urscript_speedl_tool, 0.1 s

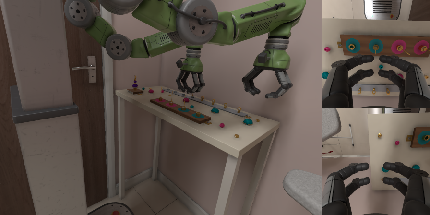R 347 122 540, 0 100 0, -65 0 76, 28, tips 18 -22 131, 18 22 130, -18 22 130, -18 -22 130. L 132 167 714, 0 100 0, -65 0 76, 10, tips 18 13 131, 18 -13 131, -18 -13 131, -18 12 131. Base. Camera 257, 2 32 95, 100 -7 0

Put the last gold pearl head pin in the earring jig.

speedl(in_tool([0.000, 0.000, 0.000, 0.00, 0.00, 0.00]), a=5) # right
rq_move(198) # right
set_thumb([0.000, 0.000, 0.000]) # right
set_index([0.000, 0.000, 0.000]) # right
set_middle([0.000, 0.000, 0.000]) # right
set_ring([0.000, 0.000, 0.000]) # right
speedl(in_tool([-0.111, 0.071, -0.067, 0.00, 0.00, 0.00]), a=5) # left
rq_move(231) # left
set_thumb([0.000, 0.000, 0.000]) # left
set_index([0.000, 0.000, 0.000]) # left
set_middle([0.000, 0.000, 0.000]) # left
set_ring([0.000, 0.000, 0.000]) # left
set_base([0.000, 0.000, 0.00])
